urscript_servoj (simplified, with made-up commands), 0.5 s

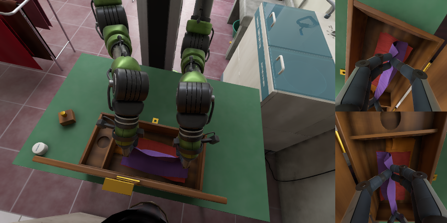R joints -29 45 63 -20 -69 -152, 716 83 104, 4 0 -100, -100 -2 -4, 0, tips 0 -7 145, 12 6 145, -12 6 145. L joints 1 32 86 -9 -76 -168, 713 253 106, 5 1 -100, 97 25 5, 0, tips 0 7 144, 12 -6 145, -12 -6 145. Torso joints 556. Base. Camera 860 191 651, -48 -2 -88, -19 98 8
right: servoj([-0.5009, 0.7827, 1.0942, -0.3446, -1.2128, -2.6536])
right: rq_move(255)
right: set_thumb([0.000, -0.007, 0.145])
right: set_index([0.012, 0.006, 0.145])
right: set_middle([-0.012, 0.006, 0.145])
left: servoj([0.0208, 0.5577, 1.5009, -0.1615, -1.3257, -2.9280])
left: rq_move(255)
left: set_thumb([0.000, 0.007, 0.144])
left: set_index([0.012, -0.006, 0.145])
left: set_middle([-0.012, -0.006, 0.145])
set_torso([0.556])
set_base([0.000, 0.000, 0.0000])

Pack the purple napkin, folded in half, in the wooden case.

right: servoj([-0.4787, 0.8767, 0.8357, -0.2086, -1.2727, -2.6945])
right: set_thumb([0.000, -0.005, 0.144])
right: set_index([0.012, 0.005, 0.144])
right: set_middle([-0.012, 0.004, 0.144])
left: servoj([0.0454, 0.5985, 1.3462, -0.1000, -1.4651, -2.9448])
left: set_thumb([0.000, 0.005, 0.144])
left: set_index([0.012, -0.004, 0.144])
left: set_middle([-0.012, -0.005, 0.144])
set_base([0.000, 0.000, -0.0001])
